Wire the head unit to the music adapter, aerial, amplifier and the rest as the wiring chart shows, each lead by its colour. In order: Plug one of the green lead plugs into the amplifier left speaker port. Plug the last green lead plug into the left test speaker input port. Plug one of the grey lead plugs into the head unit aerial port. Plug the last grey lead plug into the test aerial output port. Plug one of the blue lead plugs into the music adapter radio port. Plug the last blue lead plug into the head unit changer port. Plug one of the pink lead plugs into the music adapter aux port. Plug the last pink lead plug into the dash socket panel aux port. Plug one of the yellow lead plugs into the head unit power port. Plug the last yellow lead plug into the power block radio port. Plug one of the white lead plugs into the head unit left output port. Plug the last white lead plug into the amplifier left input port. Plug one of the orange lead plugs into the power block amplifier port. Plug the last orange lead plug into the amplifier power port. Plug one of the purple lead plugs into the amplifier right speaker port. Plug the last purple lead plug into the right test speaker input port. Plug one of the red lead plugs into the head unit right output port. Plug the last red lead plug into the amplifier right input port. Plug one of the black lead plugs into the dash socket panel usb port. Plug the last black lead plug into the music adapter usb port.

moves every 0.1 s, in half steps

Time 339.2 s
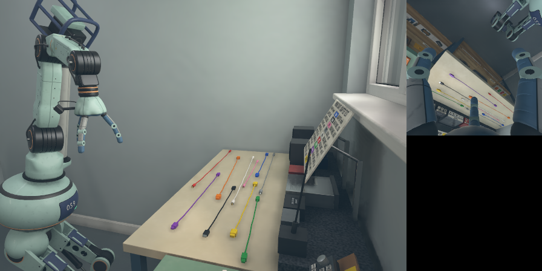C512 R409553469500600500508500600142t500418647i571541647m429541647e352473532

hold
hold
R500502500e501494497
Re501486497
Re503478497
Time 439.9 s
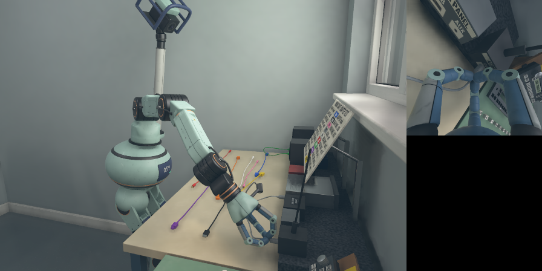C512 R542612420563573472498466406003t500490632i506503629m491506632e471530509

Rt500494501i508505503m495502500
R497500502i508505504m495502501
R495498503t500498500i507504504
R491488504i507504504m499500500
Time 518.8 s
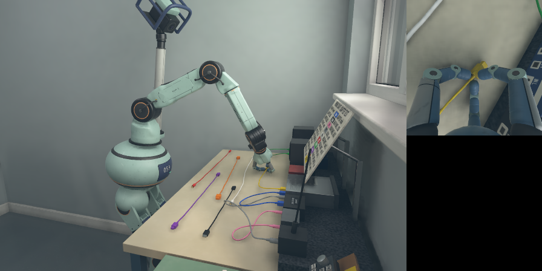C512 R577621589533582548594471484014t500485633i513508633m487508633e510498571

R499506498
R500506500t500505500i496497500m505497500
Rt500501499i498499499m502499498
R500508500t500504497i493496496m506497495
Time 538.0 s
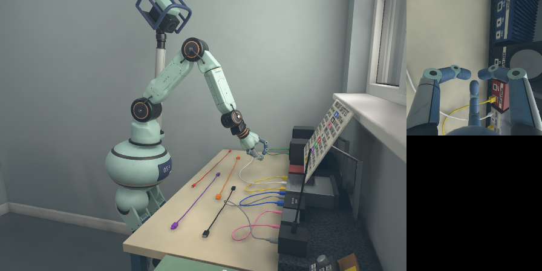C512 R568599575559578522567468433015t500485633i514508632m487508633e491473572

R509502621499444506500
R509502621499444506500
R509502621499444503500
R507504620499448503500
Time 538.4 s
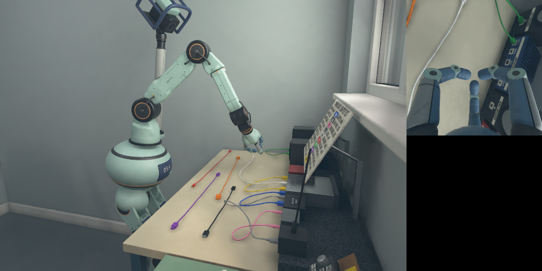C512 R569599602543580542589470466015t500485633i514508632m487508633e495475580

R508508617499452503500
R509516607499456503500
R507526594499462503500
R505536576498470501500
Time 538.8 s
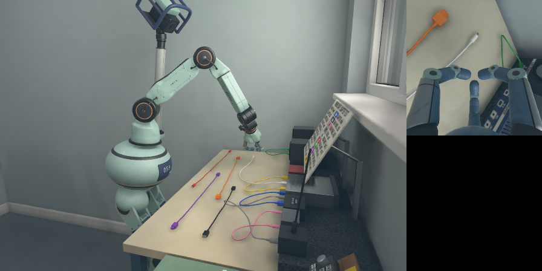C512 R569604625527581551596471496015t500485633i514508632m487508633e501481589

R504540560500478500500
R503538544500488500500
R501534531
R501520516
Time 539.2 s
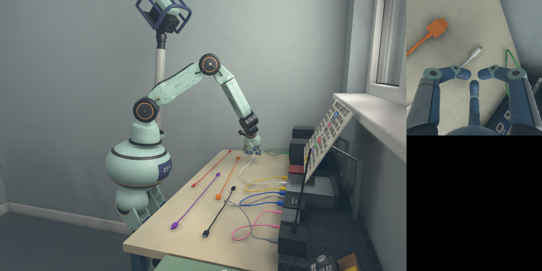C512 R569612633522582553596472503015t500485633i514508632m487508633e507488594

hold
R500500500502500499500
hold
hold
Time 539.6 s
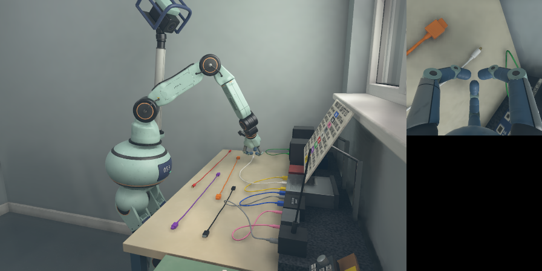C512 R569612633523581554596471503015t500485633i514508632m487508633e507489594

R498512516498498501500
R497522531497496499500
R497526538499496498500
R497526538500498500500
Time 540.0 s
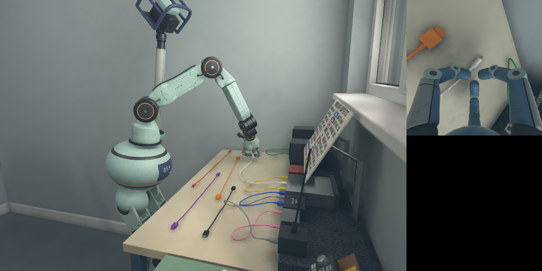C512 R569617640521582553596471506015t500485633i514508632m487508633e509492598

R498526526500498500500
R500522514
R502516506
R503512501t500505500i496497500m504497500
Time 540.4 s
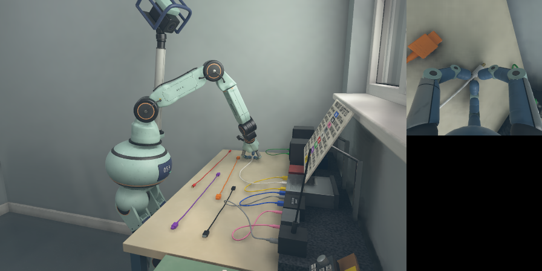C512 R569621643521582553596471507015t500485633i514508632m487508633e511496600

R502508499
R500506500t500505500i496498500m504497500
R500506500t500505500i499500500m505497500
Rt500505500m500500499
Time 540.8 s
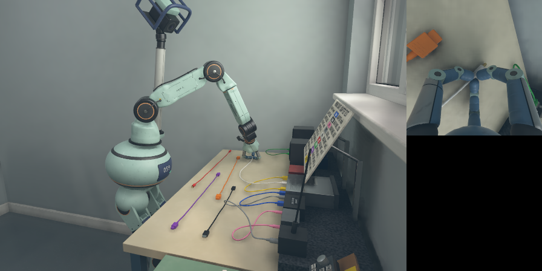C512 R569622643521582554595471506006t500491633i512507633m491506634e511496600

R500506500t500502498i496498498m504498497
Rt500504497i493496497m506496496
hold
R500506500i493496497
R500504500t500504497
R500490500499500498500
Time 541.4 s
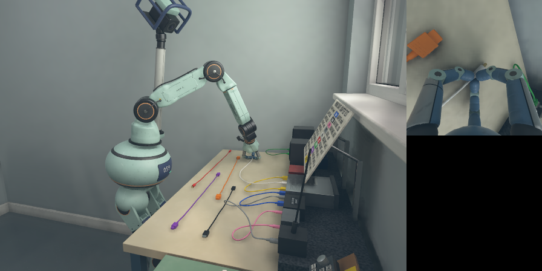C512 R569621643521582553595471506004t500491633i510506632m491506633e511496600

R502472499501500497500
R501452497502504496500i495497498m507495495
R500440493506512494500t500505496i497498498
R502442489512524492500t500506496i497498498m507495494
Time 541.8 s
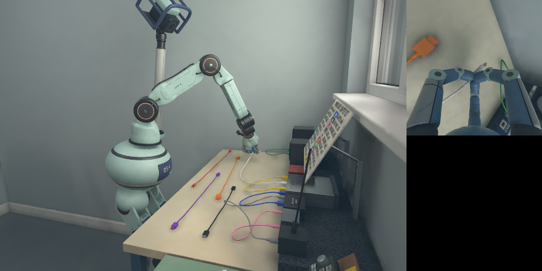C512 R569612642526580554595468502001t500491633i506504630m492506633e507489599

R506446484514534493500
R509458475514540493500
R512472468510544493500
R516482463506544494500
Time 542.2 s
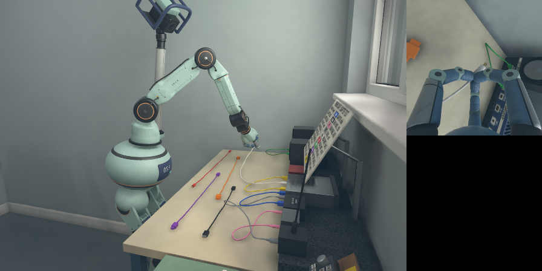C512 R572603637546573551589464471001t500491633i506504630m492506633e501481597

R517488460504542495500t500507495i495497497m509493493
R517494460501542494500t500506496i496498498m508494494
R518498462499542496500i496497497m509493493
R518500462498542497500t500507495i495497496m510493492
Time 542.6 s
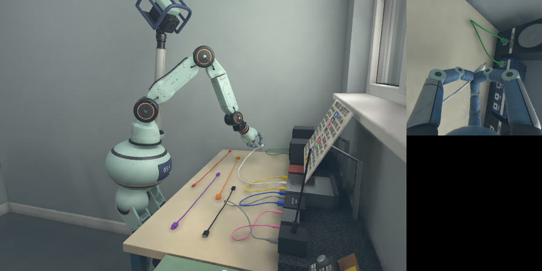C512 R576601627562570534574462444001t500491633i506504630m492506633e500479598

R518500462496542498500t500508495i494496496
R519500463494540499500
R519502463496540501500
R520504461497542502500m510492492
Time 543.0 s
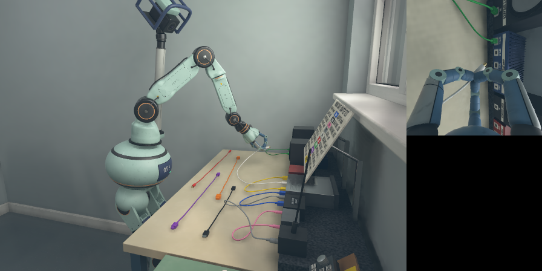C512 R580601618570571512554459426001t500492633i506504631m492506633e499479600

R521504462497542502500
R521506462498540504500
R522510461501542504500
R528514462503544505500
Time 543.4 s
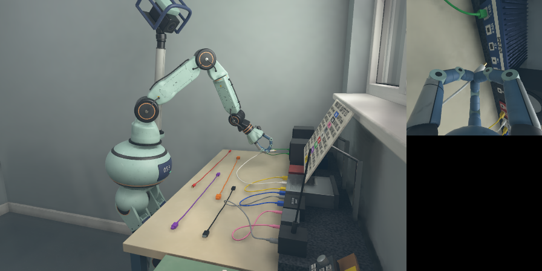C512 R585603608567573487527460412000t500492633i506503631m492506634e501482603

R536518467506542506500
R541524471509540506500
R543526474511536505500
R540524481507524500500
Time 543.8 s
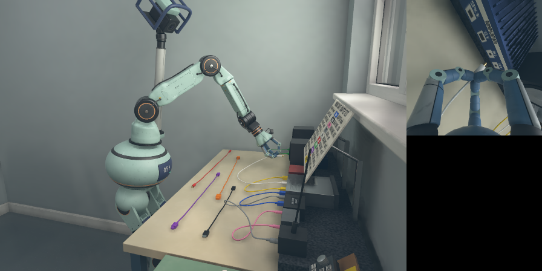C512 R593608602559577475505466406000t500492633i506503631m492506634e507489604

R533520488503510498500i495497497m509493493
R519512492501504497500i494496496m510492492
Rt500506496i496498498m508494494
Ri496498497
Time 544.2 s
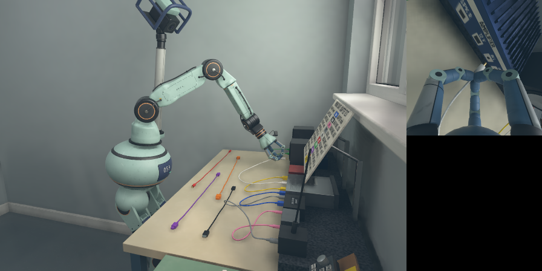C512 R598611600559576473499468405000t500492634i506503631m492506634e509494604

hold
R500500500500498500500
R504500499500496500500
R508500497500496500500
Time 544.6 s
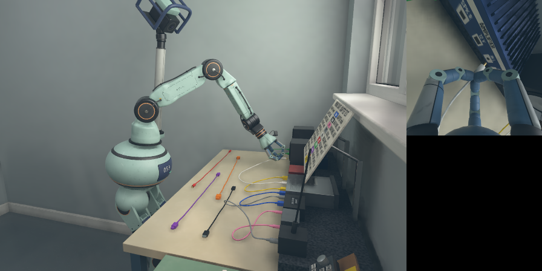C512 R598611600559576474501467405001t500492634i506503631m492506634e509494604

R509502496500494500500
R511502495502494499500
R511502495502494499500
R507504496
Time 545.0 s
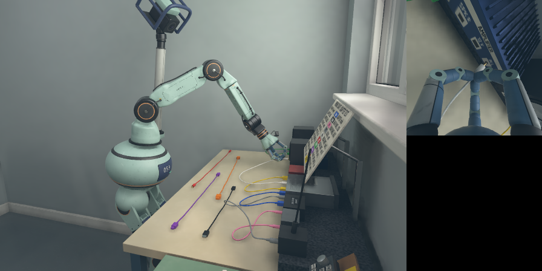C512 R600611599560576477505468405001t500492634i506503631m492506634e510495602

R504504495
R504504495
R502504496
R502504496
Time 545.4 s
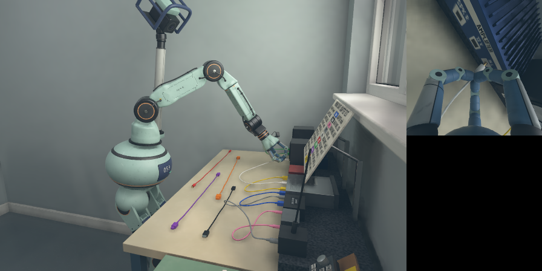C512 R601612598561576478505468405001t500492634i506503631m492506634e511496602

hold
R502502499
R503502498
R507502496
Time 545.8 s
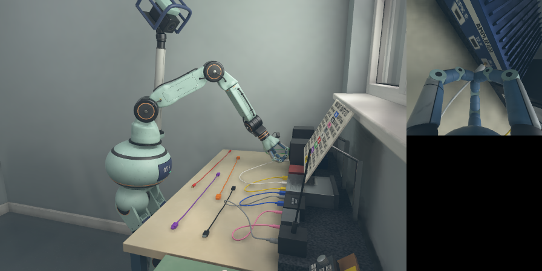C512 R602613598560576478505468405001t500492634i506503631m492506634e511496601

R509500496
R512498497t500507495i495497497m509493493
R514496496t500508495i495497496m510493492
R516498494t500509494i494496495m511492491
